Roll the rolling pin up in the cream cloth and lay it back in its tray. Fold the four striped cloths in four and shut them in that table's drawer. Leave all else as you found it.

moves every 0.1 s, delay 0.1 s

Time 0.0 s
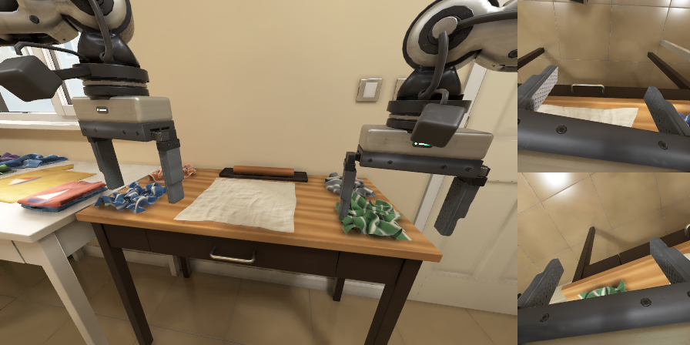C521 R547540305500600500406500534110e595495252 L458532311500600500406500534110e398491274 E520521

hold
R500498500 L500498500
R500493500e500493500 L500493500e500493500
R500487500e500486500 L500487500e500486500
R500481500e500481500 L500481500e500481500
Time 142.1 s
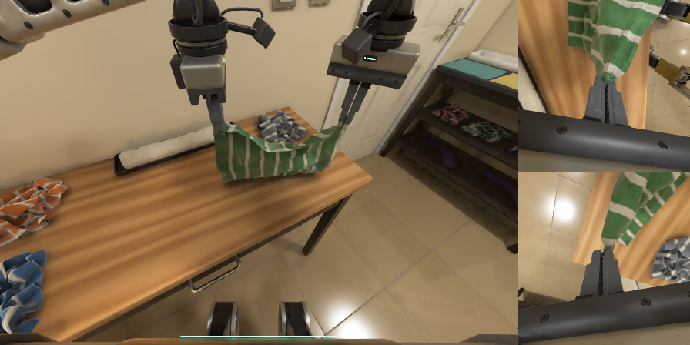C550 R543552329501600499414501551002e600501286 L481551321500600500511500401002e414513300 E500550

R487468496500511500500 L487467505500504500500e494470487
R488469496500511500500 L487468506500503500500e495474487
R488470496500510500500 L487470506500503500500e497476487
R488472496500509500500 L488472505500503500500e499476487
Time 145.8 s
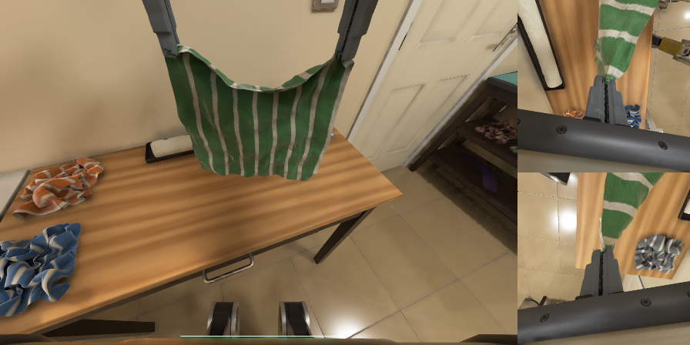C550 R531524326500600499435501576002e586486288 L469523325500600500499500400002e410489285 E500550

B500500569
B500500565
L501500500 B500500557
B500500546
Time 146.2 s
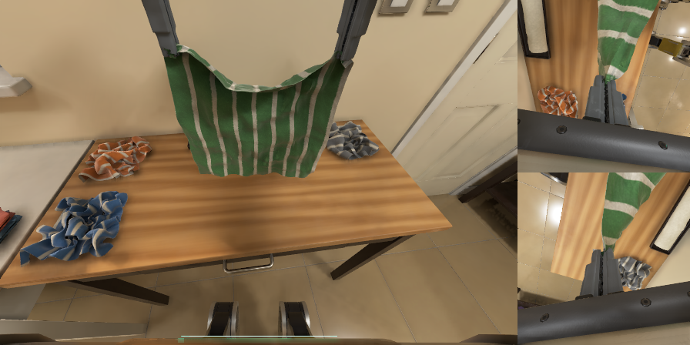C550 R531524326501600499435501576002e588486285 L469523326500600500500500400002e412489287 E500550

B500500534
L501500500 B500500520
R501500500
R502500500 L502500500
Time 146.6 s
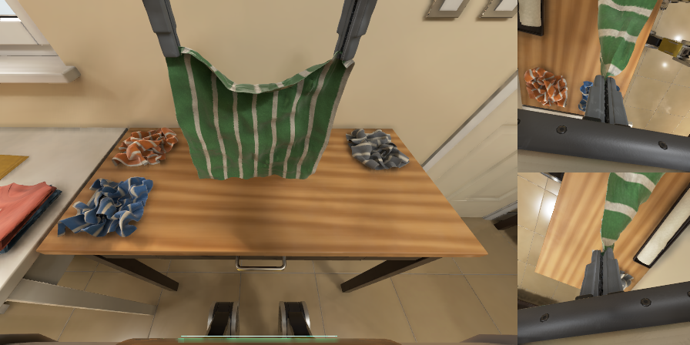C550 R531524326501600499435501576002e588486285 L469523326500600500500500400002e412489287 E500550

hold
hold
hold
hold
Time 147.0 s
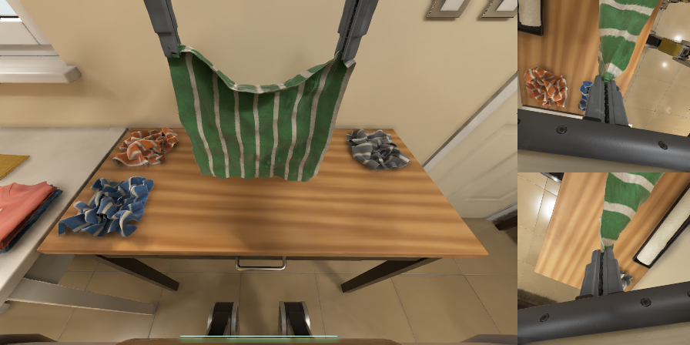C550 R531524326500600499435501576002e588486285 L470523326500600500500500400002e412489288 E500550

hold
hold
hold
hold
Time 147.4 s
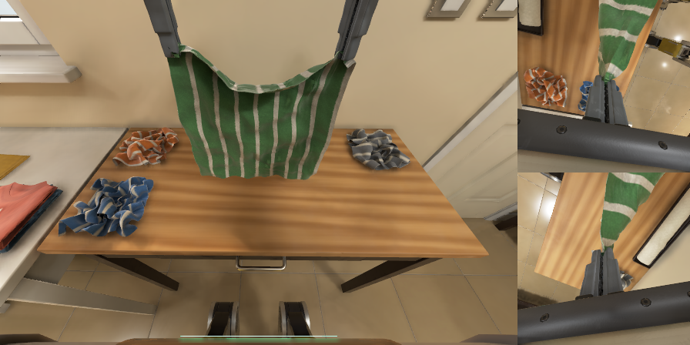C550 R531524326500600499435501576002e588486285 L470523326500600500500500400002e412489288 E500550

hold
hold
hold
hold
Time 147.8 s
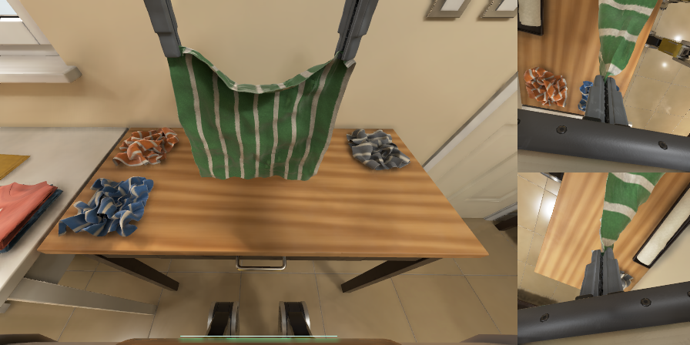C550 R531524326500600499435501576002e588486285 L470523326500600500500500400002e412489288 E500550

hold
hold
hold
R504501505501501500500 L503501505501500500500
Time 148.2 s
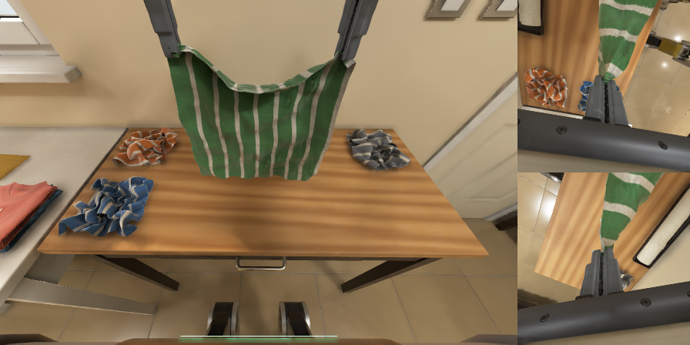C550 R531524326500600499435501576002e588486285 L470523326500600500500500400002e412489288 E500550

R508502511 L507502511501501500500
R512503516502502500500 L511503516502501500500
R514503519503502500500 L512504519503501500500
R516503521503502500500 L514503521503501500500
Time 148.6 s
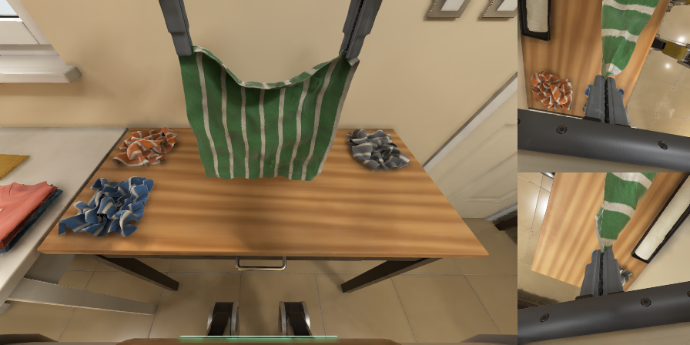C550 R535525331501600502437499577002e589487285 L473524331500600502499502400002e415490290 E500550

R517503523503503500500 L515504523503501500500
R518503525503503500500 L516505526504502500500
R519504525504503500500 L516504526504502500500
R519505525504503500500 L516505525504501500500
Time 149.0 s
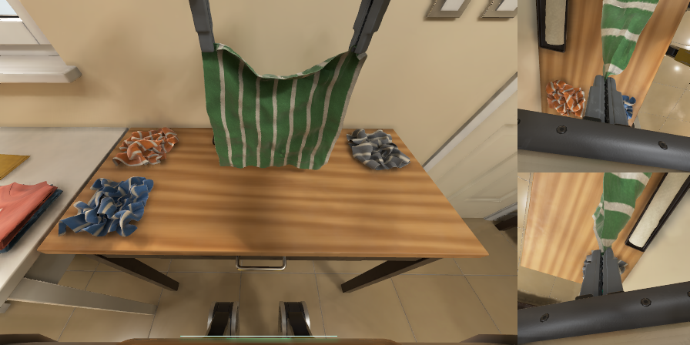C550 R543526342500600506440495580002e590490287 L480526342500600507497507400002e424491294 E500550

R519504525504503500500 L516506525504501500500
R517505523503503500500 L515506524503502500500
R516506521503503500500 L514506522503502500500
R514506518503502500500e499502502 L512506519503501500500
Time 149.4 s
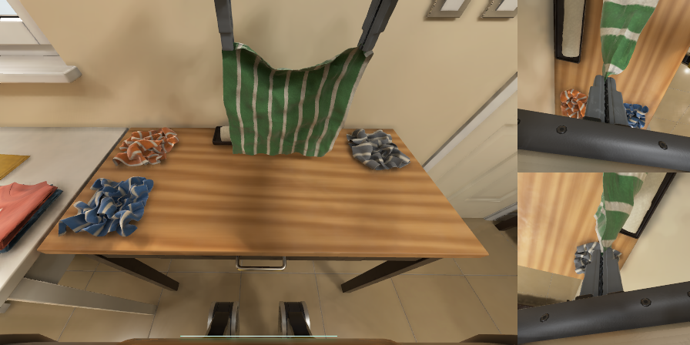C550 R551529352500599511444491582002e590492289 L487529352500599511494511401002e435493298 E500550

R511506515502502500500 L510506515503501500500
R507505511502501500500 L507507510
R505507506501501500500 L504508506
R503509501 L502510501
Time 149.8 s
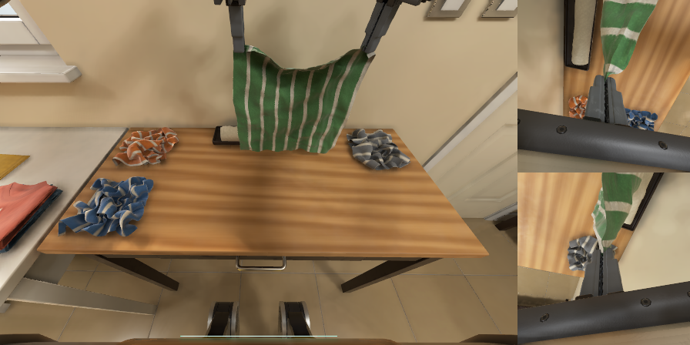C550 R555531358501599514446489583002e590494290 L491531358500599514493514401002e442495300 E500550

R501512496 L501512496
R500515490499500500500 L500515491499500500500
R499517487 L499517487
R500520484498500501500 L499519484498500500500
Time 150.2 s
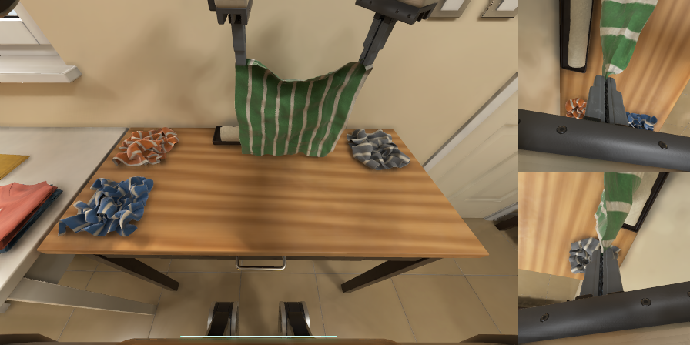C550 R556538355501599513446489584002e594496288 L491538355500599514493514401002e437497301 E500550

R500521482497500501500 L500520482497500500500e487502499
R500521482 L501521481497500500500
R500520481498500500500 L500520481498500500500
R500519480497500500500 L499520481498500500500
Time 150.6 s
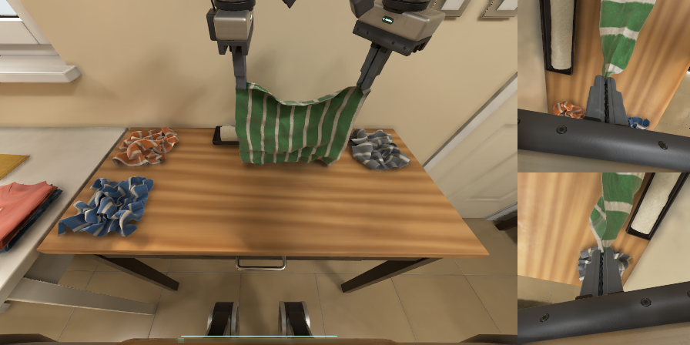C550 R556546348500599511446491584002e599499286 L491546348500599510493510401002e433498300 E500550

R500519479497500500500 L500519479497500500500
R500520476497500500500e512504491 L500520477497500500500
R500521474497500500500e512503490 L500520475497500500500
R500520472497500500500 L500520472497500500500
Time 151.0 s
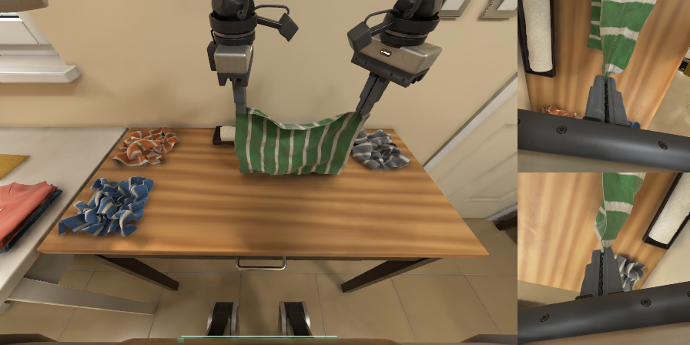C550 R556555338500600506446495584002e605502283 L491556338500600507493507400002e428501300 E500550

R500520472496500500500 L500521471496500500500
R500520471496500500500 L500521471496500500500
R500520471496500500500 L500520471496500500500
R500520471496500500500 L500519471496500500500
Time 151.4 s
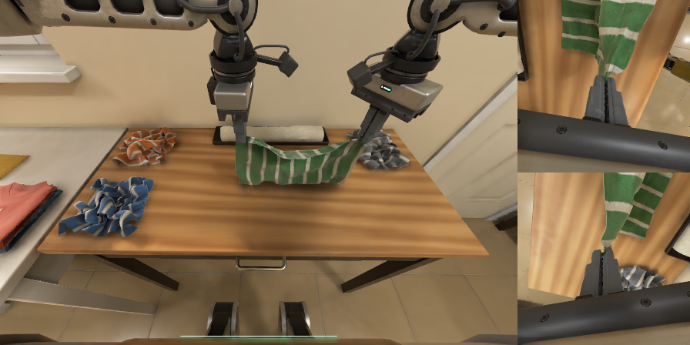C550 R556564325501600501446499584002e610505278 L491565325500600501493501400002e423503300 E500550

R500519472496500500500 L500518473496500500500
R500518474496500500500 L500518475496500500500
R500517476496500500500 L500517476496500500500
R500516478497500500500e504503495 L500516478497500500500
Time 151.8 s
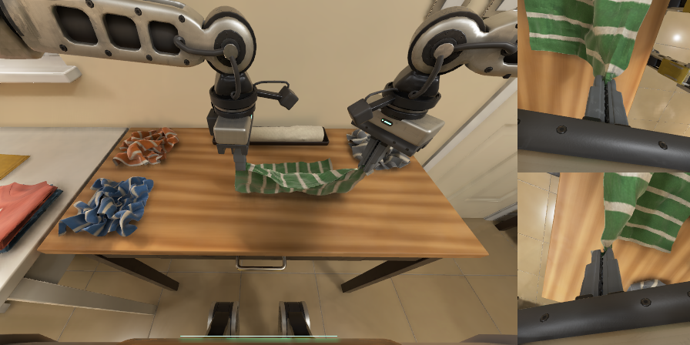C550 R556573313501600495446504584002e614509275 L491573313500600496493496400002e421506301 E500550

R500516479497500500500 L500516479497500500500e500503501
R500516479496500500500 L499516479496500500500
R500516479495500500500 L500516479495500500500
R500515480496500500500 L500516479496500500500
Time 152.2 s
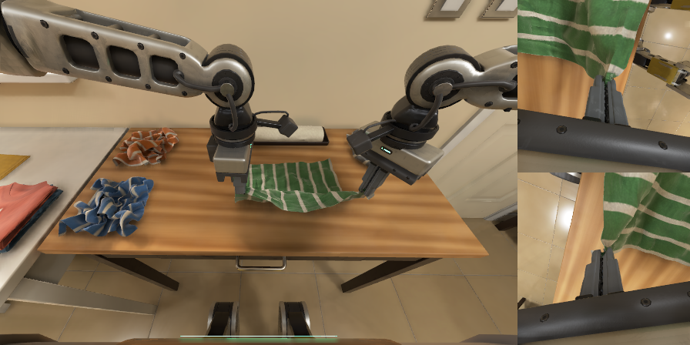C550 R556581302501599489446510584002e617512273 L491581302500599489493489401002e421510302 E500550

R500515480496500500500 L500515480496500500500
R500514481496500500500 L500515481496500500500
R500514482496500500500 L500514483496500500500
R500512484497500500500 L500512484497500500500
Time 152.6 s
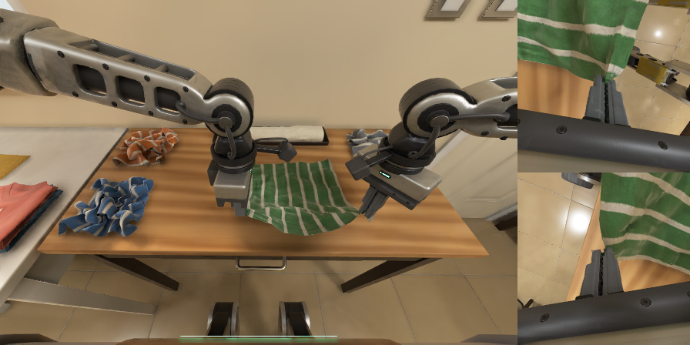C550 R556587295501599484446514583002e618514272 L491587295500599484493484402002e421513302 E500550

R500510486497500500500 L500510486497500500500
R500508489497500500500 L500508489
R500507492 L500507492498500500500
R500504495
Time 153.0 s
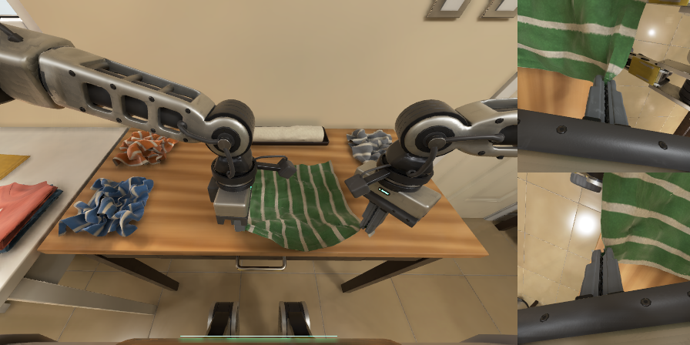C550 R556591289501598480446517583002e619517272 L491591289500598481493481402002e422516303 E500550

L500501499
hold
hold
R499498506500499501500 L499498505
R497497511500498501500 L497497510
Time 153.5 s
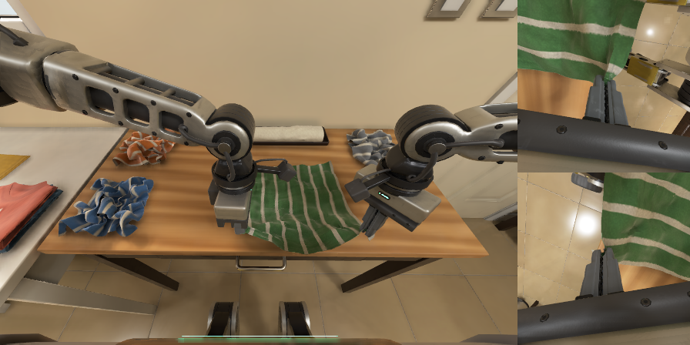C550 R556592288501598480446517582002e619517272 L491592289500598480493480402002e422517303 E500550

R496496515500497500500 L496496515
R495495518500496500500e491493512 L495495518
R495495520500495501500e490493512 L495494520
R495496522500496501500e490495512 L496495521
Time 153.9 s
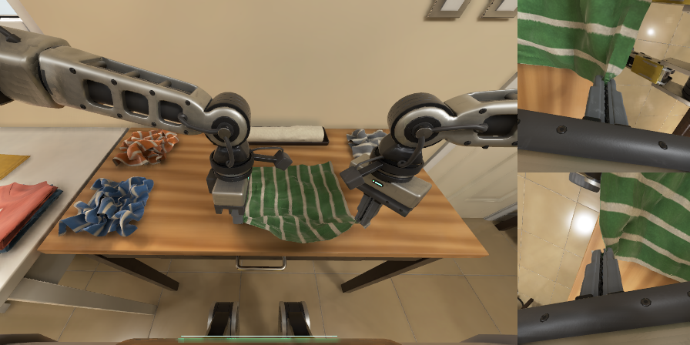C550 R554590294501598480442517580002e616516275 L489590295500598480493480402002e420516303 E500550

R497497523500497501500 L497496522
R498498523 L498497522
R499500524500499500500 L499500522
R500502525499499500500 L500502522499500500500
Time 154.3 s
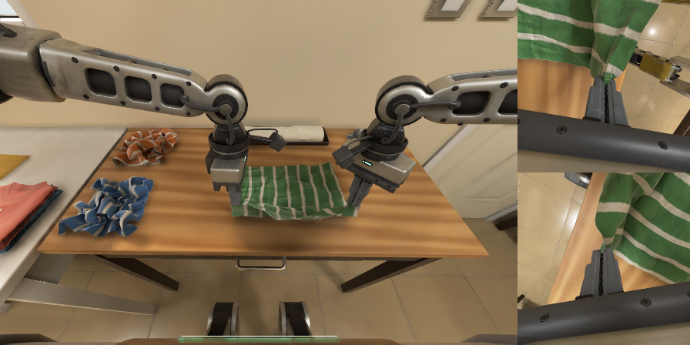C550 R552588306500598479438516577002e611514282 L488588306500598480493480402002e419517303 E500550

R500504527498500500500 L500504524e508502503
R500505529 L500505525498500500500
R500506529498500500500 L500506526498500500500
R500507529497500500500 L500507525498500500500
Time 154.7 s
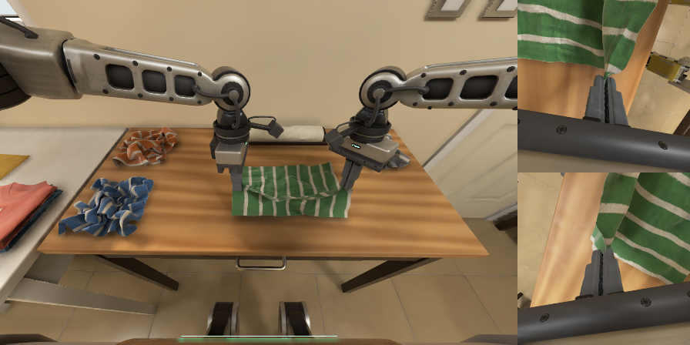C550 R552590318500597477438518577002e605516288 L488590316500597477493477403002e423519304 E500550

R501508529498500500500e482504516 L500508525498500500500
R500508528498500500500 L500508524497500500500
R500509525 L500509522
R500509523499500500500 L500509520499500500500
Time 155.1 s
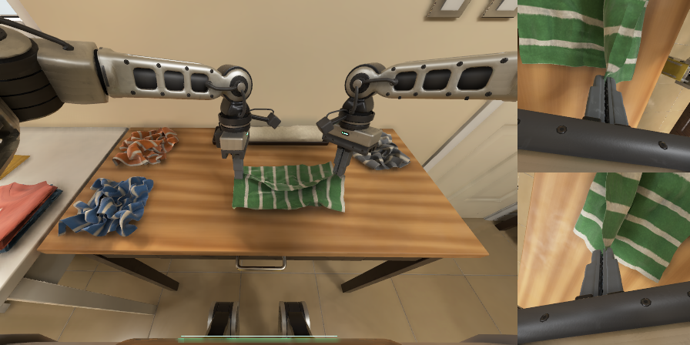C550 R552593329500596473438521576002e599518293 L488593326500596473493473404002e427523306 E500550

R501509521499500500500 L500510518499500500500
R500510519 L500510518
R500512518 L500512517
R501513518499500500500 L499513516500500500500
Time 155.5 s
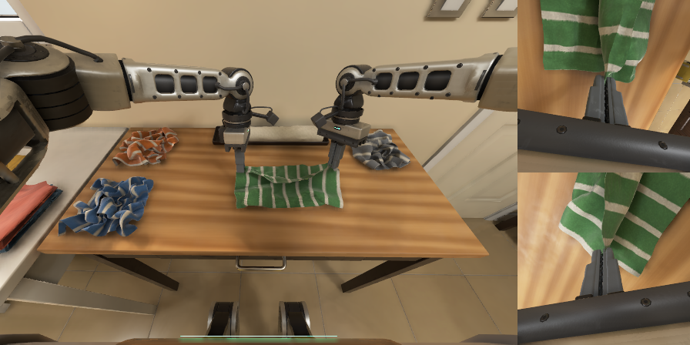C550 R552597339500596471438523575002e592522298 L488597334500596471493471404002e432527307 E500550

R500514517 L500514515499500500500
R500514516 L500514515
R500513515 L500513513
R500512513 L500511512
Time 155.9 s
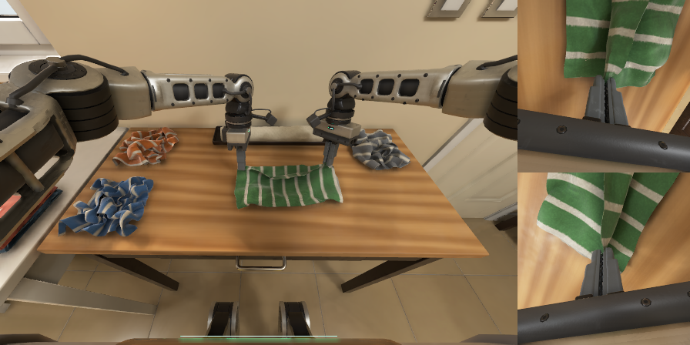C550 R553604347500595470438524575002e583529303 L487604342500596470493470405002e440533308 E500550

R500510510 L500510509500500500500
R500507507 L500507507
R500503504 L500504504
hold
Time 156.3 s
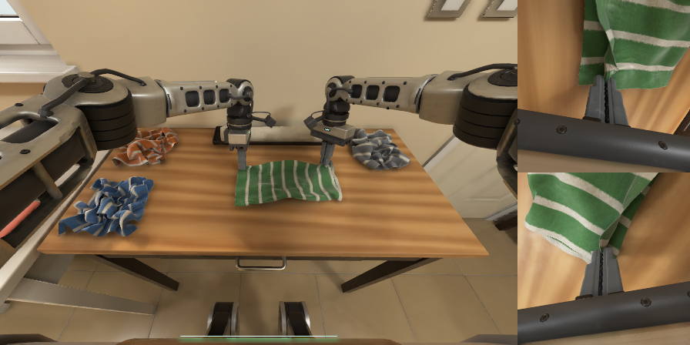C550 R553608351500595470438523575002e579532304 L488608346500595470493470405002e444536308 E500550

R500500500
hold
hold
R501501500499500500500 L500501500
R501503500 L500503500
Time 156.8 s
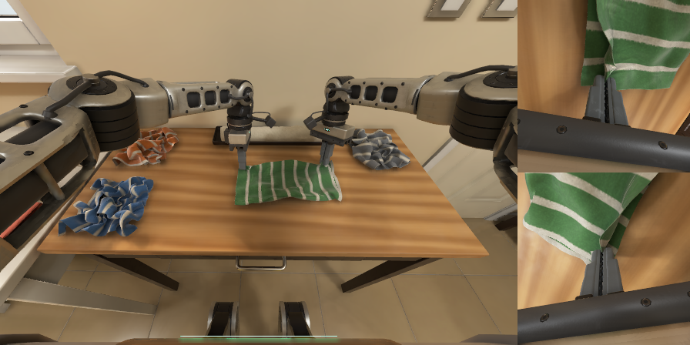C550 R553608351500595470438524575002e579533305 L488608346500596470493471405002e444536308 E500550

R501504500 L500504500
R502503500500500500510 L500503500499500500510
R502502500500500500508 L500502500500500500507
L500501500500500500500
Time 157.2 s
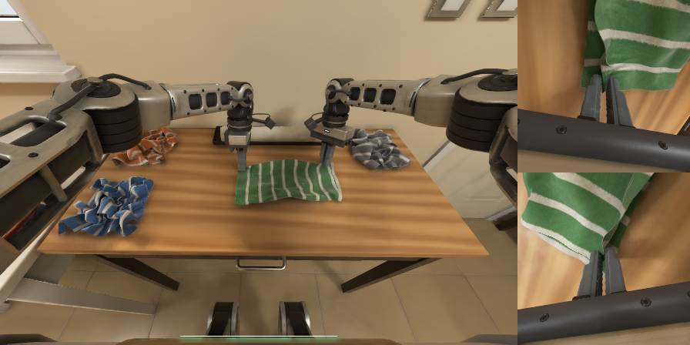C550 R553609351500595470438524575010e579533305 L488609346500595470493470405012e445537308 E500550

R501500500500500499497
hold
R500499500500500500506
hold
